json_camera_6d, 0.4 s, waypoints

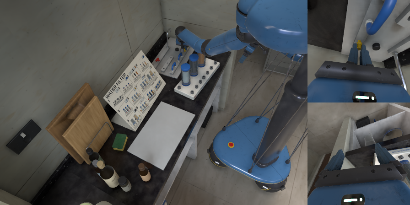R 607 -308 1557, -10 45 89, -61 68 -41, 94. L 232 -410 1753, 24 26 94, -94 -17 29, 13. Base. Camera 1988, -13 -60 -79
{"right": {"position": [0.607, -0.308, 1.557], "rotation": [0.785, 0.585, -0.205, -0.611, 0.675, -0.413], "gripper": 0.094}, "left": {"position": [0.232, -0.410, 1.753], "rotation": [-0.232, 0.952, -0.201, -0.942, -0.168, 0.289], "gripper": 0.013}, "base": [0.000, 0.000, 0.000]}

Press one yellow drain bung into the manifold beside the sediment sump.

{"right": {"position": [0.607, -0.308, 1.557], "rotation": [0.784, 0.585, -0.204, -0.611, 0.675, -0.413], "gripper": 0.094}, "left": {"position": [0.230, -0.413, 1.716], "rotation": [-0.242, 0.950, -0.197, -0.938, -0.178, 0.296], "gripper": 0.000}, "base": [0.000, 0.000, 0.000]}
